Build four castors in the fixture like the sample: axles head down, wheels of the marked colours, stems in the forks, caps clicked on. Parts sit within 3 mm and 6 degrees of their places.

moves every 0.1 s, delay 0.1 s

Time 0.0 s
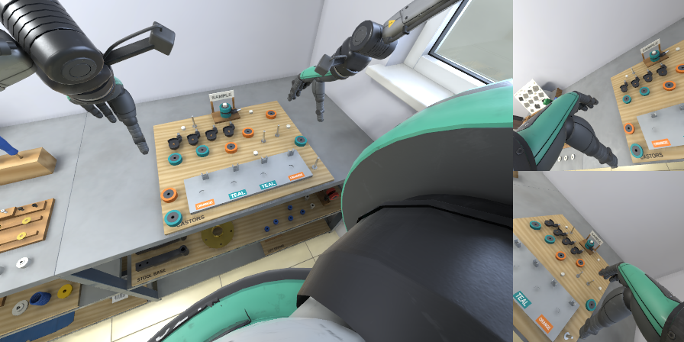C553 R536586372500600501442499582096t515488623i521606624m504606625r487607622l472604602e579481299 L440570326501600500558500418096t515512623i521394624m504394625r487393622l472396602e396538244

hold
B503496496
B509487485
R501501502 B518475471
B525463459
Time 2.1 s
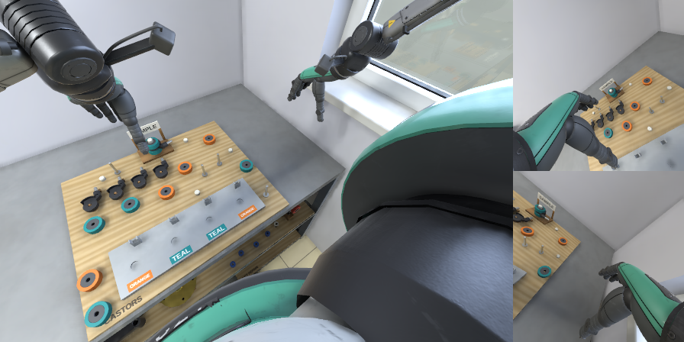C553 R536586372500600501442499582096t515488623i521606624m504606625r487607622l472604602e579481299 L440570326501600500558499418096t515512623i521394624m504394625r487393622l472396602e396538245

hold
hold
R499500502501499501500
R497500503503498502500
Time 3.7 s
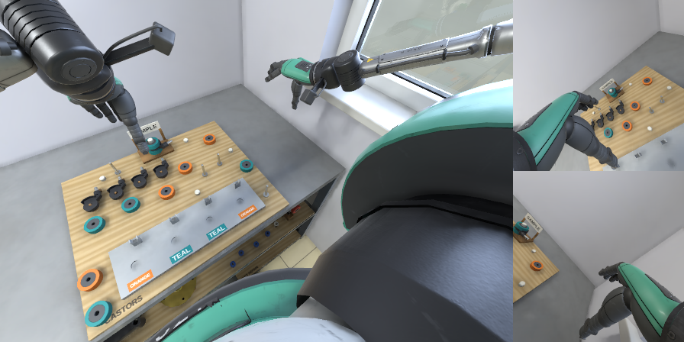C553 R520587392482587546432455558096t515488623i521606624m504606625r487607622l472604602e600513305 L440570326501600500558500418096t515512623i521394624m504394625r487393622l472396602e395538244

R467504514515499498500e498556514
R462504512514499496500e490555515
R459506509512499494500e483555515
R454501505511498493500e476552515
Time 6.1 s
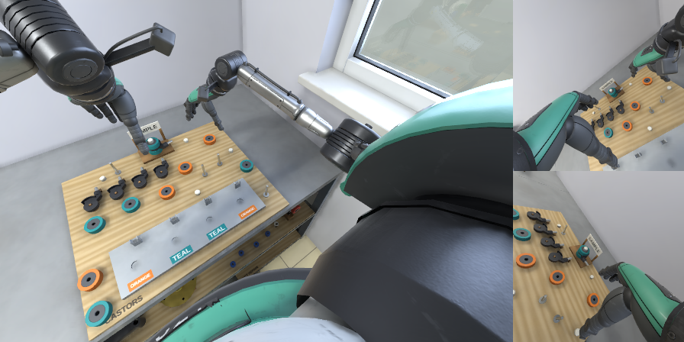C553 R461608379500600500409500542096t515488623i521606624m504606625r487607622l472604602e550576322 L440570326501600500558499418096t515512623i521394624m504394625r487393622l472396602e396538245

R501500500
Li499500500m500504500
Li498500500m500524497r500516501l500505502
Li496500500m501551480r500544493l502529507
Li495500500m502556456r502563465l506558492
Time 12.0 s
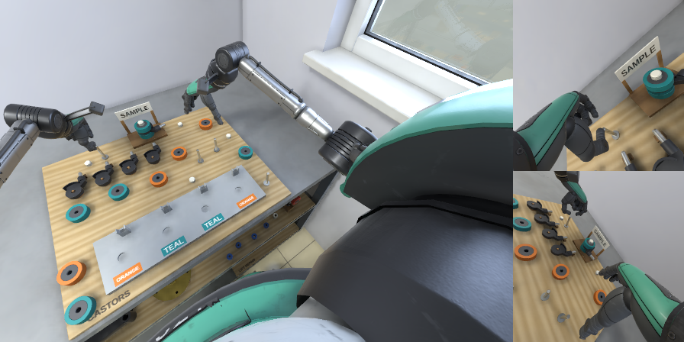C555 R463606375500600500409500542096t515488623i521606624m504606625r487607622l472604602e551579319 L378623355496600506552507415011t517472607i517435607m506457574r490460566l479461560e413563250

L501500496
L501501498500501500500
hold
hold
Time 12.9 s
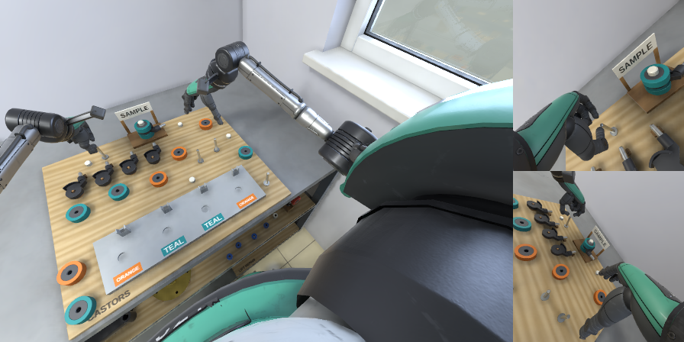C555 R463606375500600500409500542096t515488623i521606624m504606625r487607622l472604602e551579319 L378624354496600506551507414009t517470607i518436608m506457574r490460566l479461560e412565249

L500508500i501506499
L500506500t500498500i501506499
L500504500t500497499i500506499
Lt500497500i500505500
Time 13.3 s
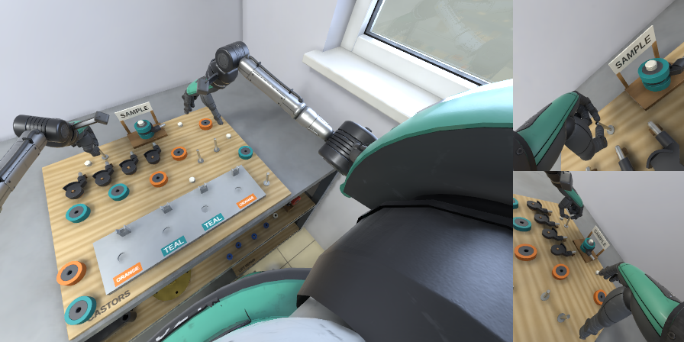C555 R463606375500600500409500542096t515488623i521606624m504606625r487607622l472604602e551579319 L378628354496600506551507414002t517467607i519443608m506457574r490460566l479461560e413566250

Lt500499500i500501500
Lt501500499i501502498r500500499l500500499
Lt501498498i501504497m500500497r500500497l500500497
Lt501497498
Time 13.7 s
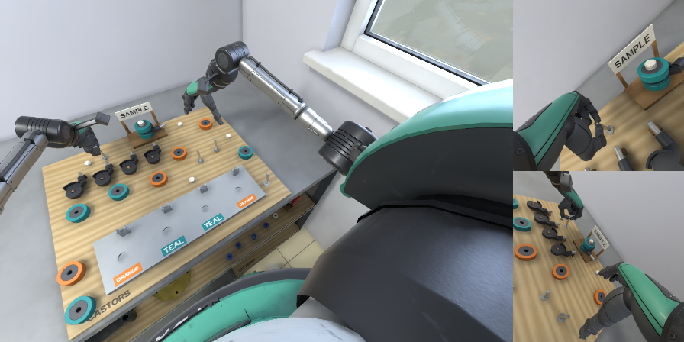C555 R463606375500600500409500542096t515488623i521606624m504606625r487607622l472604602e551579319 L378629354496600506551507414000t517465607i519446608m506457574r490460566l479461560e414566250

L500496499t500495498i500504498m500500497r500500497
L501491498m500500497r500500497l501500497
L504483493500502500500t500497499i500503499m500500497e484502484
L509478484500506500500t500498499m500500497r500499498
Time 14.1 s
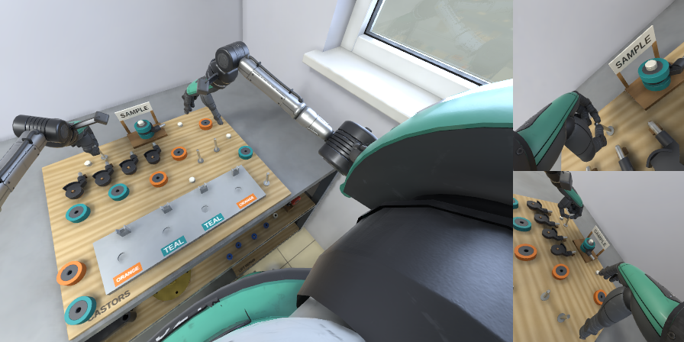C555 R463607375500600500409500542096t515488623i521606624m504606625r487607622l472604602e551579319 L378627354496600506551507414000t517465606i519446608m506457571r490460562l479461556e413566249

L516479472500511500500l500499499
L522482461500515499500
L526485455499517499500t501496499i501503498m500499499r499499499
L527488454499518499500t501496498m500499498l500499499
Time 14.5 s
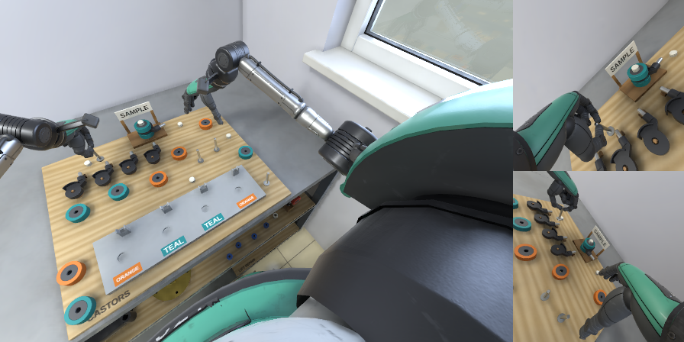C555 R463606375500600500409500542096t515488623i521606624m504606625r487607622l472604602e551579318 L383619346496600507541508409000t517465606i519447608m506457568r490460560l479460554e402570233

L527491454499519499500i501504497r500499498
L526493454499519499500t501495498i501505497m500500497r500499498l500499498e483495454
L526495453499518499500t500495498r500499498e485492456
L527496453499518498500m500500498r500499498l500499498e488491457
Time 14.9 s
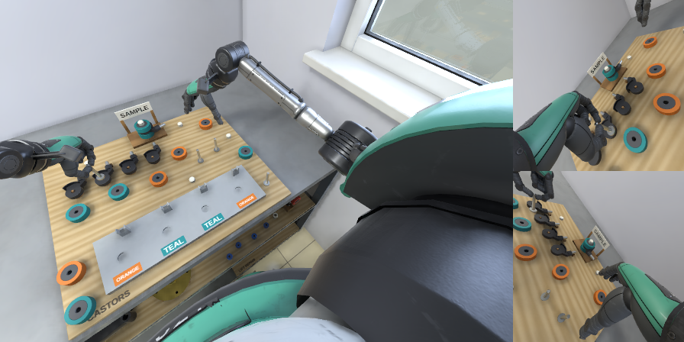C555 R463606375500600500409500542096t515488623i521606624m504606625r487607622l472604602e551579319 L394614327497600508516508402000t518465606i519447608m506456566r490459559l479459553e393571213

L527498453499519498500m500499498r500499498e490489459
L526498454499519499500
L527500454499519499500
L527502454500518499500
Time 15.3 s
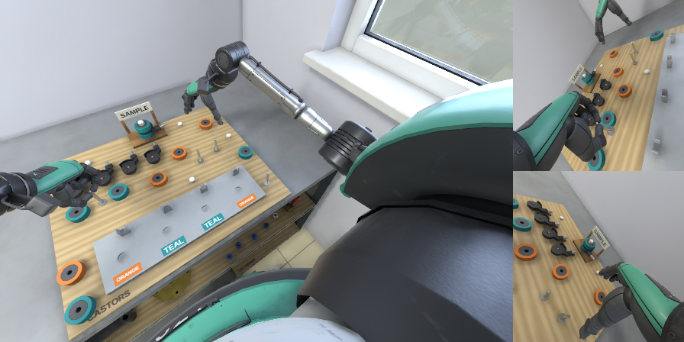C555 R463606375500600500409500542096t515488623i521606624m504606625r487607622l472604602e551579319 L406612306500600508487508401000t517465606i519447608m506455563r490458556l478458551e389567195

L526507455500518499500
L525511456499518499500
L522516462499515499500
L517519471500512499500
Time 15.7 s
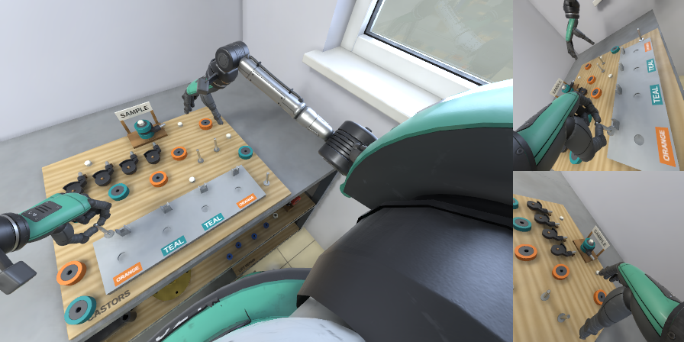C555 R463606375500600500409500542096t515488623i521606624m504606625r487607622l472604602e551579319 L418615287502600508462508408000t517465606i519447608m506455563r490457556l478458551e388560180

L510518483500508499500t501496498i500504497
L504514492t501498499i500503498m500501502r500500501l500501501
L501509497m500501503r500500502l501501502
L501504499m500501504r500501503
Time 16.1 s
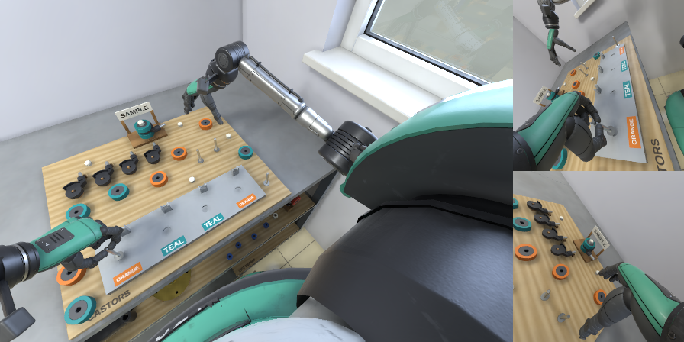C555 R463606375500600500409500542096t515488623i521606624m504606625r487607622l472604602e551579319 L422621279503600508451508413000t517465606i519447608m506455563r490457556l478458551e389558175

L501501500l501501502
hold
L500500500
hold
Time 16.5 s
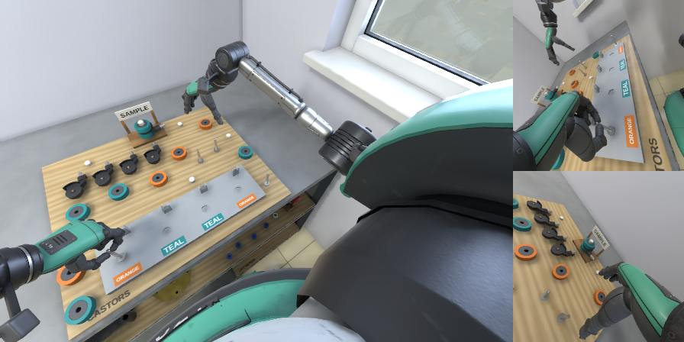C555 R463606375500600500409500542096t515488623i521606624m504606625r487607622l472604602e551579319 L423623278503600507451508413000t518465606i519447608m506456567r490459559l479460554e389559175

hold
L499500503
L498500506
L499501505
L499501503
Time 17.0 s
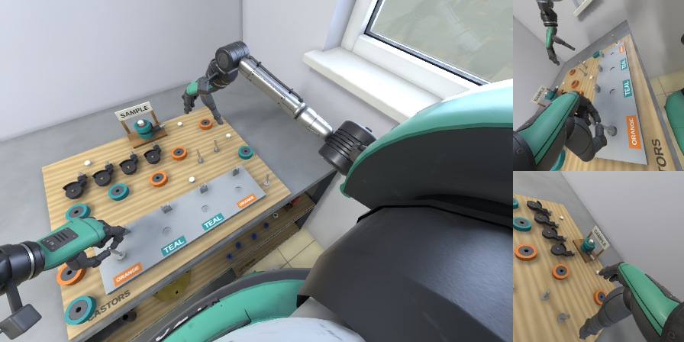C555 R463606375500600500409500542096t515488623i521606624m504606625r487607622l472604602e551579319 L422623280504600507451508413000t518465606i519447608m506456567r490459559l479460554e389560176

L500503501
L500504500
L500506500
L500506500
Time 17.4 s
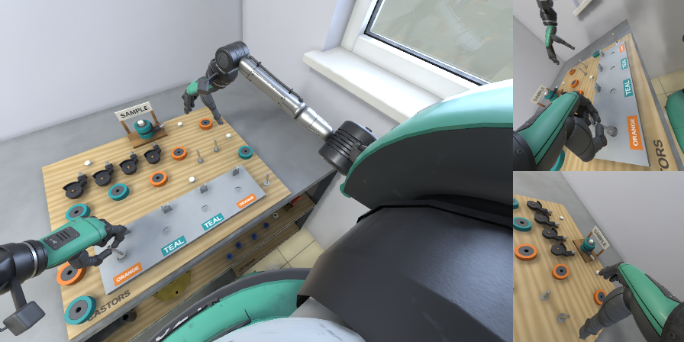C555 R463606375500600500409500542096t515488623i521606624m504606625r487607622l472604602e551579319 L422624280504600507451508413000t518465606i519447608m506456567r490459559l479460554e389561177

L500506500t500497499
Lt500496499i501504498
L500503500m500500499r500499499l500499499
Lt500495498i501505497m500499498r500499498l500499498
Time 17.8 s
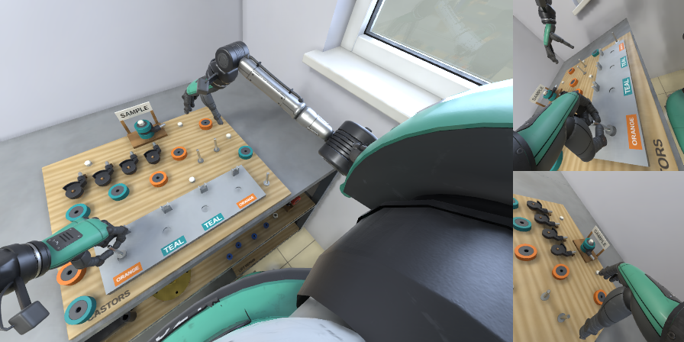C555 R463606375500600500409500542096t515488623i521606624m504606625r487607622l472604602e551579319 L422626280503600507451508413000t518465606i519447608m506456567r490459559l479460554e390561177

Lm500500497
Lm500499498r499499498l500499498
L500501499m500500498r499499498
L500500499
L500498500
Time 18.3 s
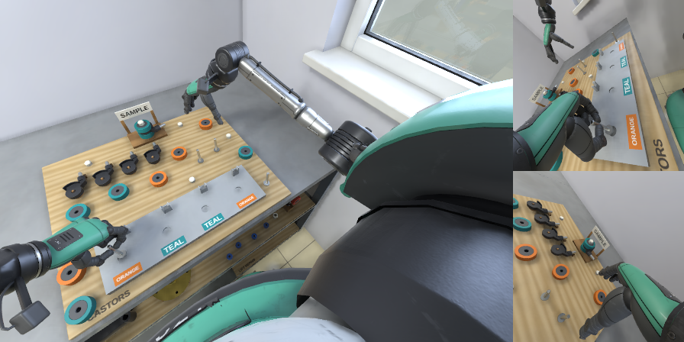C555 R463606375500600500409500542096t515488623i521606624m504606625r487607622l472604602e551579319 L422626280503600507451508413000t518465606i519447607m506455564r490457557l478458551e390561177

L500496500t500496499i500504498
L500495500t500498499i500503499m500500501r500501501l501501501
L500496500m500500503r500501502l501501502
Lm500501504r500501503l501501503
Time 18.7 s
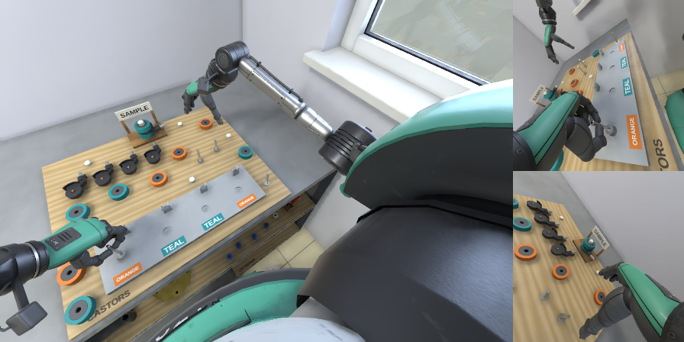C555 R463606375500600500409500542096t515488623i521606624m504606625r487607622l472604602e551579319 L422625280503600507451508413000t517465607i519447608m507455563r490457556l478458551e389561177

hold
L500499500
hold
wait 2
L501500497
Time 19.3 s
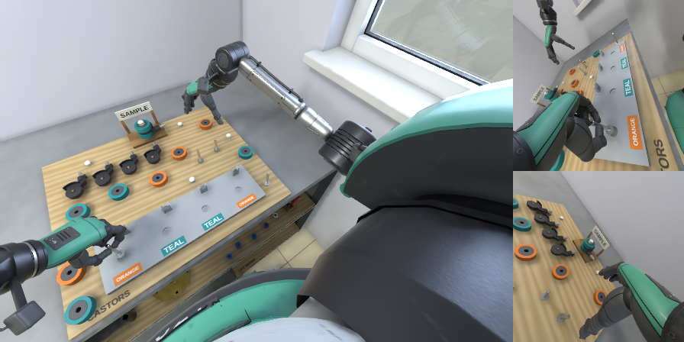C555 R463606375500600500409500542096t515488623i521606624m504606625r487607622l472604602e551579319 L422625280503600507451508413000t517466607i519447608m507456567r490458559l479459554e389561177

L501500496m500500501r500501501l500501501
L501501496
hold
L501502499
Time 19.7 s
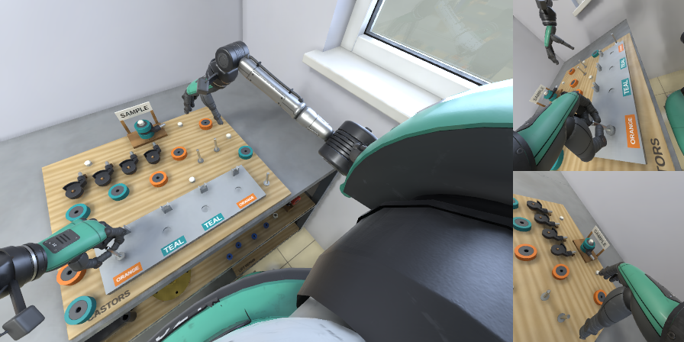C555 R463606375500600500409500542096t515488623i521606624m504606625r487607622l472604602e551579319 L422625279503600507451508413000t517466607i519447608m507457567r490459560l478460555e389560176

L500502500
L500503500
L500503500
hold
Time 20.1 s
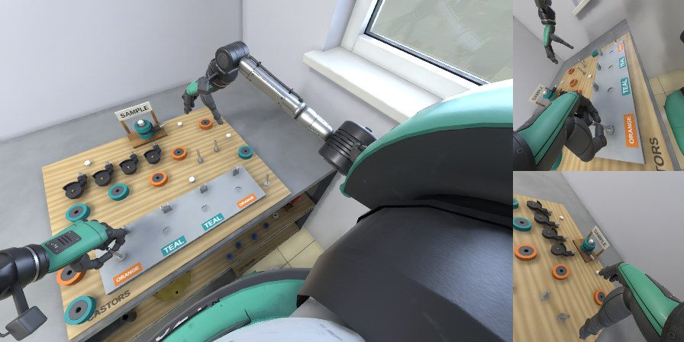C555 R463606375500600500409500542096t515488623i521606624m504606625r487607622l472604602e551579319 L422626279504600507451508413000t517466607i519447608m507457567r490459560l478460555e390560176

L500501500
hold
hold
hold
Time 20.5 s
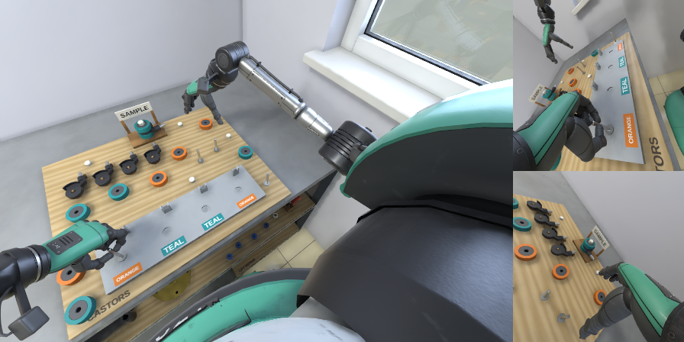C555 R463606375500600500409500542096t515488623i521606624m504606625r487607622l472604602e551579319 L422627279503600507451508413000t517466607i519447608m507457567r490459560l478460555e390561176

Rm500499500
Ri498500500m500485500r500492501l500499501
Ri496500500m500453485r500462496l502480507
Ri495500500m501444465r502437471l505448499
Ri496500500m502456453r502445450l507437472
Rm502481463r502471450l505457453
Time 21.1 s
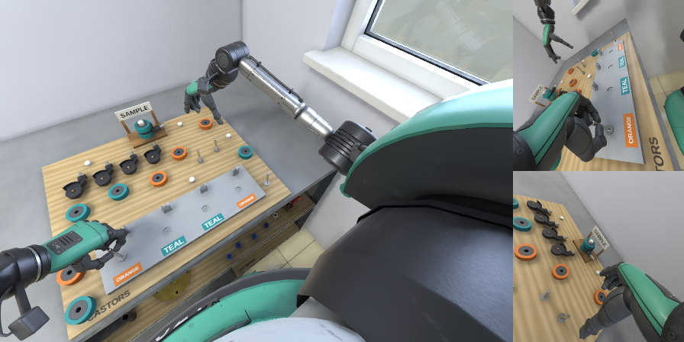C555 R463606375500600500409500542081t515488623i518606624m504563612r487569617l473583609e551579319 L422627279503600507451508413000t517466607i519447608m507457567r490459560l478460555e390561176

Rr501494474l502484460
Rm501499494l500499483
Rr501500498l501500497
R501500498t500505501i500490501r500501496l501501497 Lt500499499i500501499
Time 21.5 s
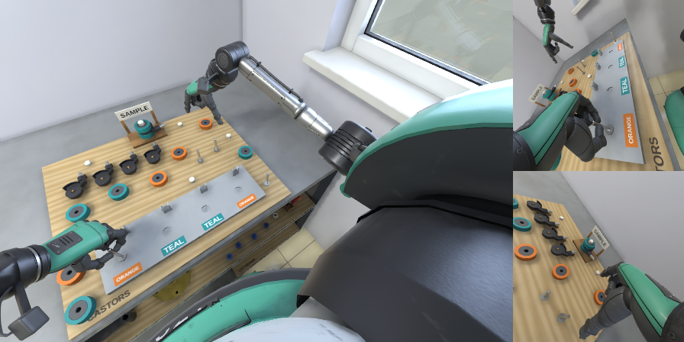C555 R463606375500600500409500542072t515488623i515605624m506544575r490540570l478538563e551579319 L422627279503600507451508413000t517466607i519447608m507457567r490459560l478460555e390561176

R504500496501499501500t500511502i500484501 L500499500t500501500i500501500
R506501494501498502500t500511501i500484497r500500498 L500498500i500499500
R507503492501498503500t500511500i500487489l500500499 Lt500502500i500498500
R508506492501498502500t500510495i501488483 L501497499t500503500i500497500
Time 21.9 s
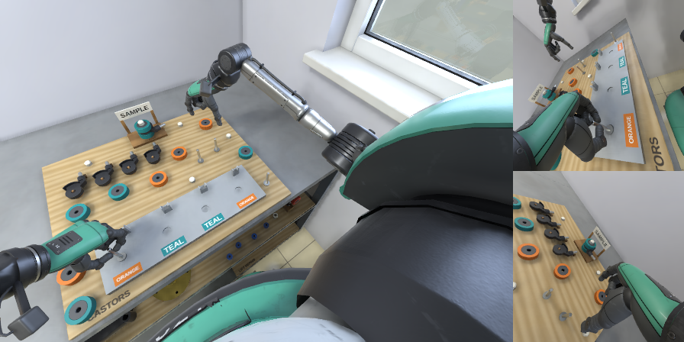C555 R464607374499600501409499541055t515497625i515590624m507544575r490540566l479539560e553579318 L422626279504600507451508413000t517466607i519447608m507457567r490459560l478460555e390561176

R507507493501499502500t500511488i501490486 L500494499t500504500i499494500m500500501r500500501l500500501
R506508494501499502500t501512483i501490493 L499486500t500507502i499489500m500500502r500500502l500500502
R505509495t501510486i501490498 L496476501t500504500m500499503l500500503
R505510495500499501500t501511492i501490500 L488470502499499500500t500501500i499494500m500500505r500500502
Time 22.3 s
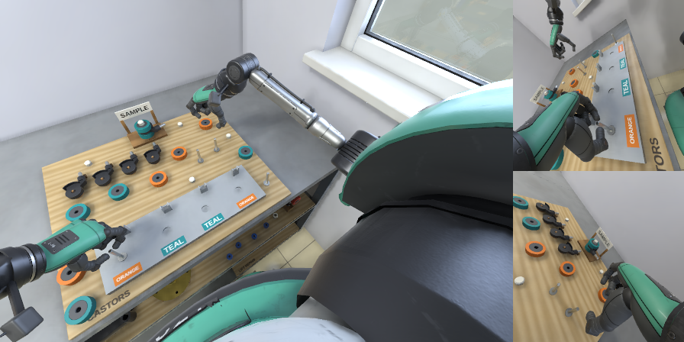C555 R467610371495600502408495539033t516511614i516576608m507544575r490540566l479539560e559582315 L422623279503600508451508413008t517471607i518440608m507457568r490459561l478460556e389559176

R504511496500499501500t500511497i500495500 L474468504498497500500r500500502
R503511497500499501500t501511499i500497500 L462471506498495500500m500500503r500500502l501500501
R502511497501499501500t500502499i501497499m500500499r500500499l500500499 L455476508498494500500r500500502l501500501
R502512498t500496500i500499500r499500500 L451482508498493501500
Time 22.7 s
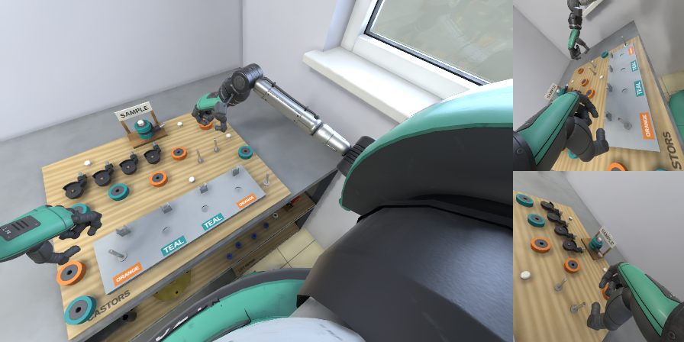C555 R469614369494600502408493538016t517524606i517567608m507544575r490540566l479539560e561583312 L412610280503600506455507411012t517472607i517434608m507456573r490459564l478460558e387554175

R502512498t500499500r500501500 L449486509498493501500l500501501
R501512499t500503500r500500501 L449489509498493501500r500501501
R501511499500500501500 L448491510498493501500
R500509500t500502499i500498499 L450494509497493501500e496501516
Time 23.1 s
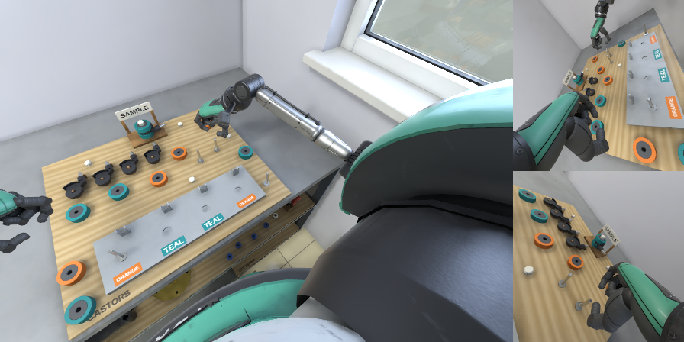C555 R470619369493600503407493537015t517524606i517566608m507544574r490540566l478539559e562584311 L391604284502600504464504407012t517472607i517434608m507456574r490459565l478461559e386553178

R500507500t500506498i501492497m500500498r500500498l501500499 L455496508498494501500
R500504500t500501500i500500501m500499500r500500499l500500501 L464497506499495502500
Rt500503500i500499500l501500500 L477499504
Rt500499501i499504501r500500501l500500501 L488499502499498501500
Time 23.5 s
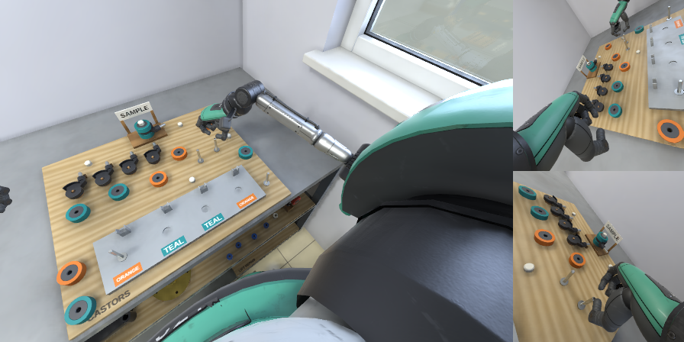C555 R470623368493600503407492537008t517530605i518561606m507544573r490540565l479539559e563585310 L372602287501600501473501404012t517472607i517434608m507456574r490460566l478461559e385554184

Ri500502500 L495499501
hold
hold
hold
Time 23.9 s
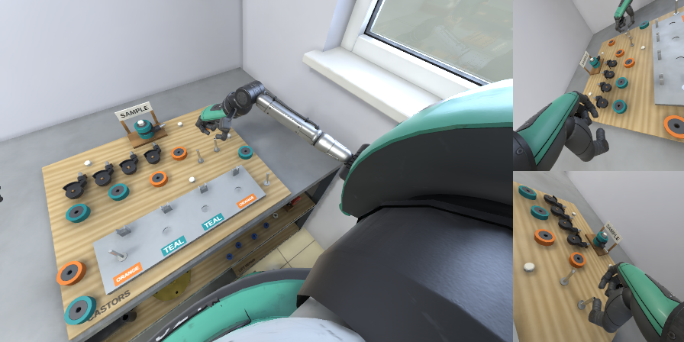C555 R470623368492600503407492537010t517529606i518565607m507543574r490540566l479539560e563585310 L369602287500600500474500403012t517472607i517434608m507456574r490460566l478461559e385554186

R502504499t500504500i500495500
R504509499
R503512500
R501512500t501503500i501495500
R500510499i501495500
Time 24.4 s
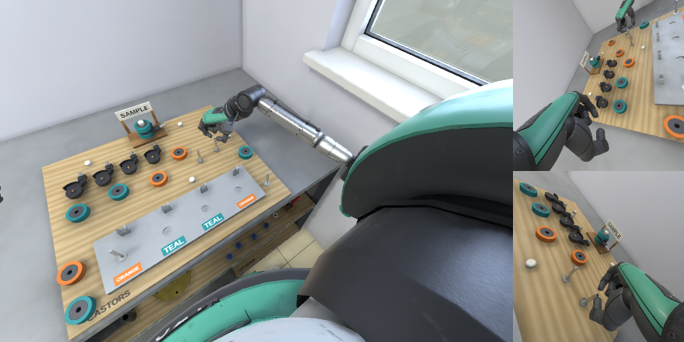C555 R471626368492600503407492537005t517532606i518561608m507543574r490540566l479539560e563586309 L369602287500600500475500403012t517472607i517434608m507456574r490460566l478461559e385554186

R500507500
R500504500t500502500i500495500
Rt499503500i500495500
Rt500498500i500498500
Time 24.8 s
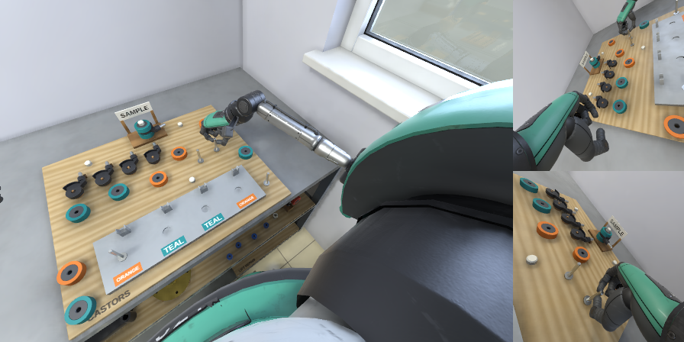C555 R471629368492600503407492537000t518534606i519556608m507543574r490540566l479539560e563587308 L369602287500600500475500403012t517472607i517434608m507456574r490460566l478461559e385554186

Rt500500499i500499499r500500499
Rt501503498i501497497m500500497r500500497l500500497
Rl501500497
R501496500t501505498i501496498m500500497r500500497
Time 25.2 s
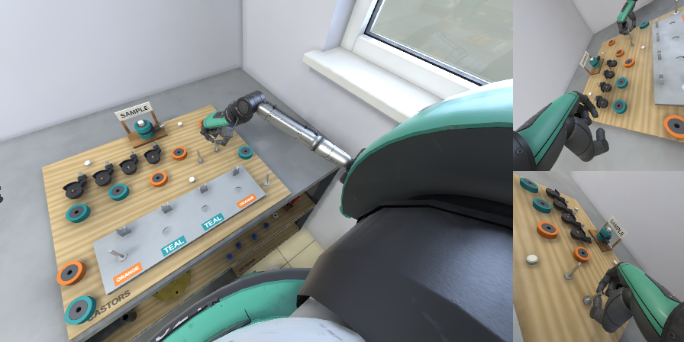C555 R471629368492600503407492537000t518534606i519554608m507543573r490540565l479539559e563587308 L369602287500600500475500403012t517472607i517434608m507456574r490460566l478461559e385554186

R501490498500499500500m500500497r500500497l501501497
R505480490500497500500t500504499m500500497
R509472480500494500500m500500497r500500497
R516473468500491500500t500505498i500496498m500500497r500500497l500500498
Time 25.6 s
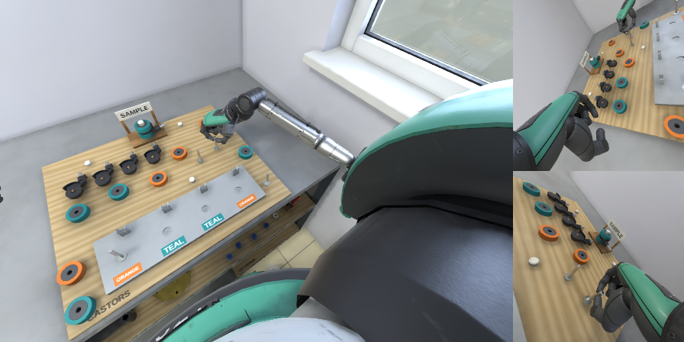C555 R471625367492600503407492535000t518535606i519554607m507543569r490540561l479540555e565586308 L369602287500600500475500403012t517472607i517434608m507456574r490460566l478461559e385554186

R520478459499489500500
R523485453499488499500m500500497r500501497l500500498
R523490451499487499500
R523496451499487500500
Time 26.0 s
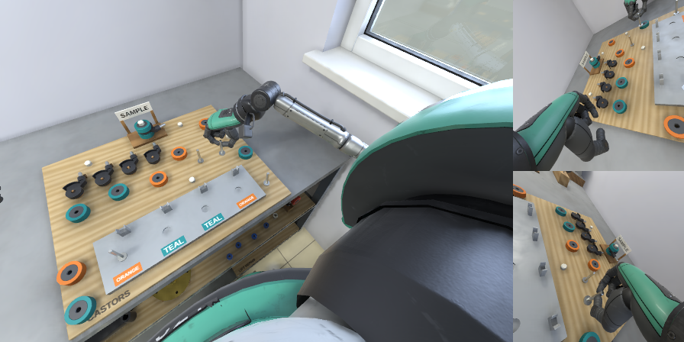C555 R479615351492600503403492521000t518536606i519554608m507543566r490540558l479540553e578581305 L369602287500600500475500403012t517472607i517434608m507456574r490460566l478461559e385554186

R523503453499487500500i501495498m500501498r499501499l500501499
R520513458499488500500
R516520467499491500500e518494483
R510520480499494499500m500501499r500502499l500501499
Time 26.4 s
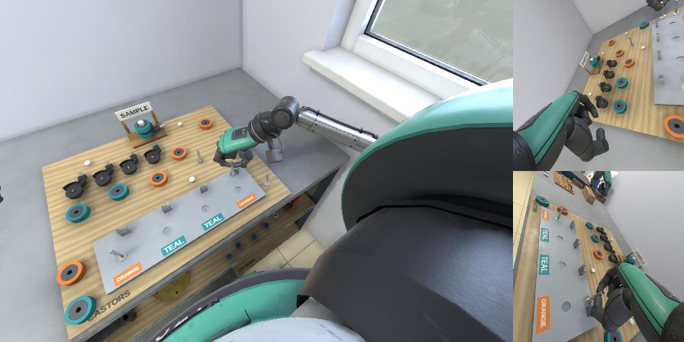C555 R488617332492600501400492503000t518536606i519554608m507544563r490541557l478541552e592574298 L369602287500600500475500403012t517472607i517434608m507456574r490460566l478461559e385554186

R504516491 L500500500
R501510498
R500505500
hold
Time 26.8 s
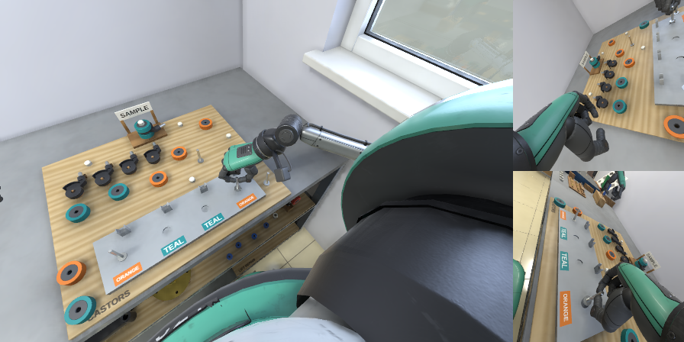C555 R491623326493600500400493498000t518536606i519554608m507545563r490543556l478542551e595575295 L369602287500600500475500403012t517472607i517434608m507456574r490460566l478461559e385554186

hold
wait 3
R501500500
R501500501
R501501501
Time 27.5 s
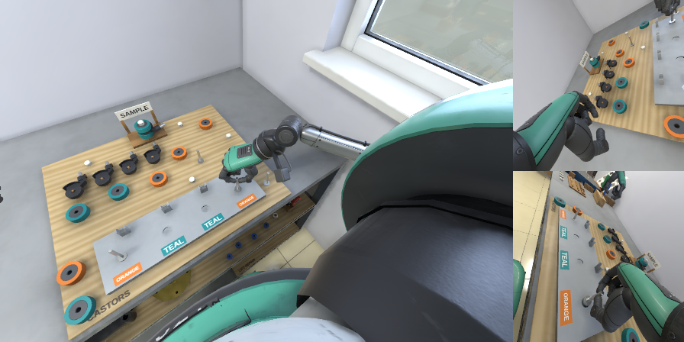C555 R491624326493600500400493498000t518536606i519554608m507545562r490543556l478542551e595575295 L369602287500600500475500403012t517472607i517434608m507456574r490460566l478461559e385554186

R501501501
R501502500
R500503500
R500504500
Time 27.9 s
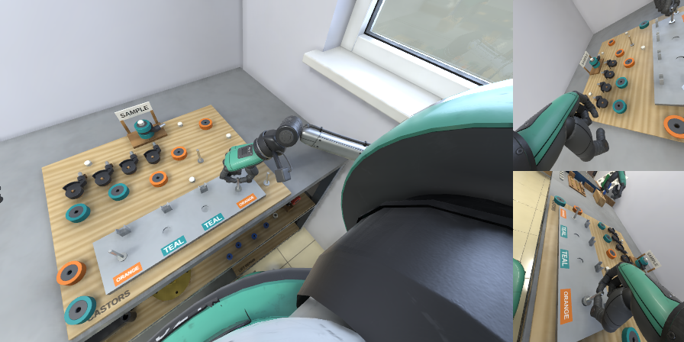C555 R491625327493600500400493498000t518536606i519554608m507545562r490543556l478542551e595575295 L369602287500600500475500403012t517472607i517434608m507456574r490460566l478461559e385554186

R500504500
R500503499
R500502499
hold
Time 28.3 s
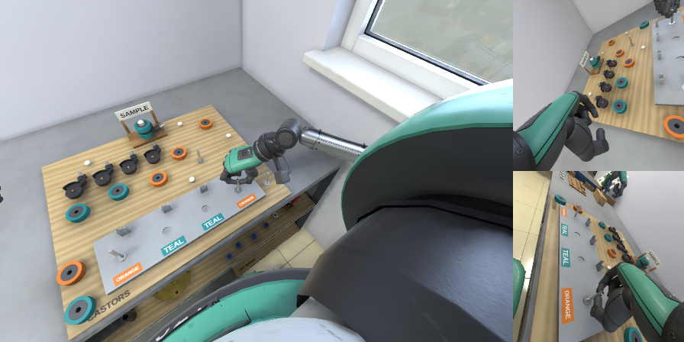C555 R491626326493600500400493498000t518536606i519554608m507545562r490543556l478542551e594575294 L369602287500600500475500403012t517472607i517434608m507456574r490460566l478461559e385554186

R500500500
hold
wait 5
Rt500502499i500498498
R500499500t500499500i500499500
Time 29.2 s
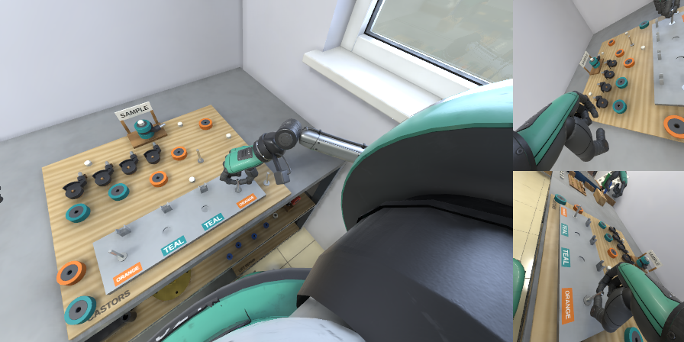C555 R491626327493600500400493498000t518536606i519554608m507545562r490543556l478542551e594576294 L369602287500600500475500403012t517472607i517434608m507456574r490460566l478461559e385554186

R500498500i500501500
Rt500498500i500502500
R500497500t500498500i500503499
R500493500t500497501i500503500
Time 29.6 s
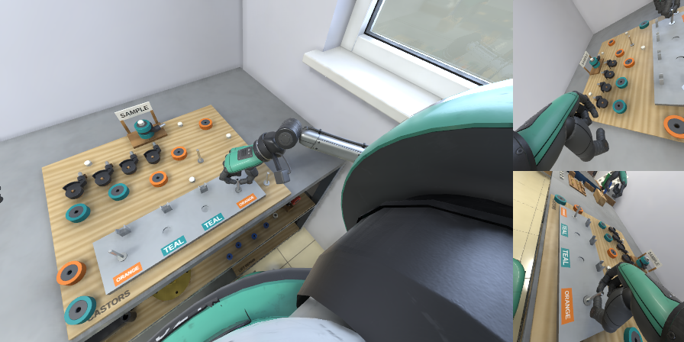C555 R491626327493600500400493498001t518534606i519555608m507545562r490543556l478542551e594575294 L369602287500600500475500403012t517472607i517434608m507456574r490460566l478461559e385554186

R500484500t500493501i499510500m500499504r500498503l501498502
R500475500t500495500m500499506r500497504l500499502
R500470500t500498500r500499505l501498505
R500471499m500500506r500499503l500499503
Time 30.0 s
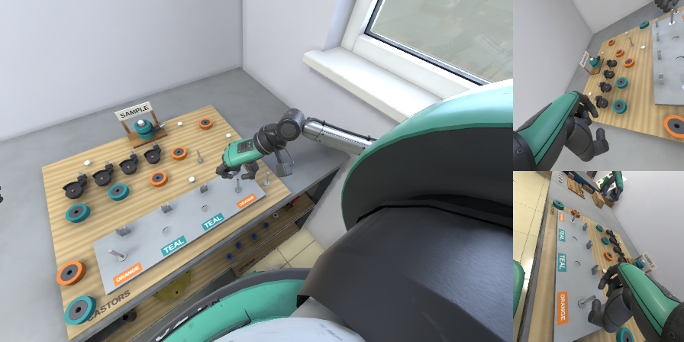C555 R491620327493600500400493498011t517528607i518564608m507544566r490541558l478541552e595573296 L369602287500600500475500403012t517472607i517434608m507456574r490460566l478461559e385554186

R500478500m499500506l501498504
R500486500r500500502l501498503
R500493500r500500502l501499503
Rm500500501r500500502
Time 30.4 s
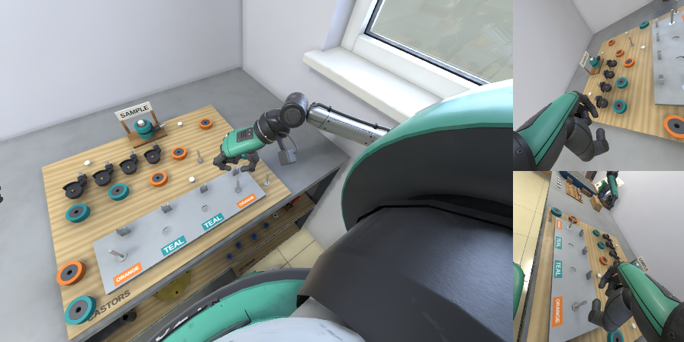C555 R491610327493600500400493498011t517529607i518566608m506544573r490540562l479539557e596570298 L369602287500600500475500403012t517472607i517434608m507456574r490460566l478461559e385554186

Rr500500502
Rr500500502l500501501
Rr500500502e499504497
Rr500500502e495513492
Re491522487
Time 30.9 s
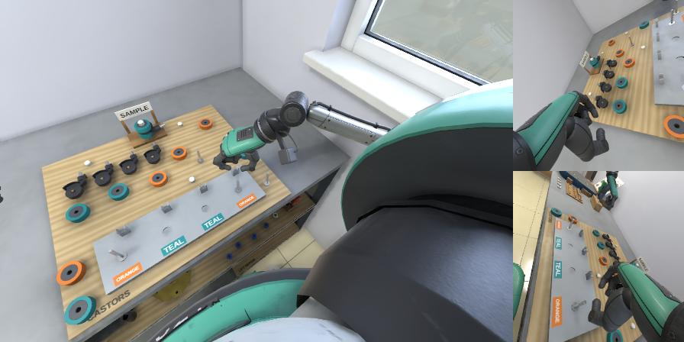C555 R491610327493600500400493498011t517529607i518566608m506544574r490540565l479539559e596571298 L369602287500600500475500403012t517472607i517434608m507456574r490460566l478461559e385554186

R500500500e488527484
Re485527483
Re486522486
hold
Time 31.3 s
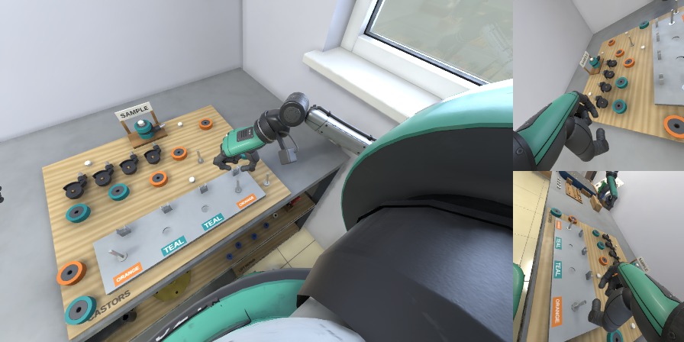C555 R491610327492600500400492498011t517529607i518566608m506544574r490540566l479539559e591581292 L369602287500600500475500403012t517472607i517434608m507456574r490460566l478461559e385554186

hold
hold
R501500500
R505500502
